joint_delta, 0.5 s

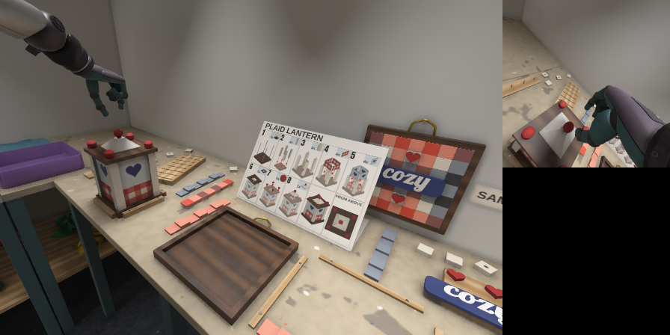R joints -66 27 -24 81 -14 31 35, 502 449 319, 15 7 -99, 90 40 16, 26, tips 15 18 124, 15 75 125, 6 44 74, -10 41 66, -21 39 60. Torso joints 675. Base. Camera 265 -339 466, 67 62 -41, 69 -72 4

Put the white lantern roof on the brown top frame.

done
